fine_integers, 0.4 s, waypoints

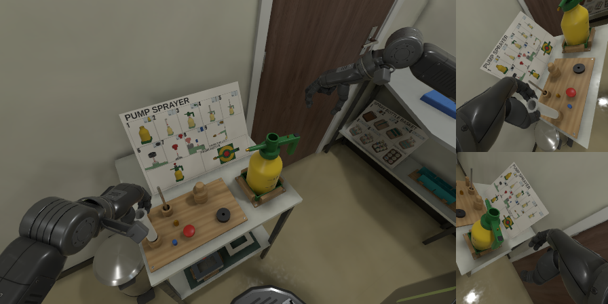R 484 -328 299, 0 0 -100, 86 51 0, 55, tips 15 12 125, 24 82 126, 6 82 125, -10 40 66, -21 39 60. L 457 246 188, 0 0 -100, -78 63 0, 20, tips 15 -29 124, 24 -64 125, 6 -64 125, -10 -40 60, -21 -40 55. Base. Camera 165 182 703, 55 -33 -76, -48 -88 3
48434,-32826,29929,-15497,-27290,-25,5533,1510,1171,12476,2379,8220,12553,623,8189,12533,-980,4010,6584,-2105,3875,5962,45733,24636,18819,-13513,28355,-27,2004,1536,-2880,12395,2386,-6402,12511,645,-6368,12490,-978,-4014,6023,-2127,-4021,5464,0,0,0

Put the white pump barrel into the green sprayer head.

48429,-32840,29906,-15576,-27284,-46,5518,1523,1151,12476,2377,8188,12552,621,8198,12522,-988,3944,6624,-2158,3859,5961,46112,18234,26573,-13424,28386,45,615,1596,-3854,12157,2292,-5929,12364,629,-6000,12332,-979,-4115,5766,-2132,-4135,5243,-11,-5,-1
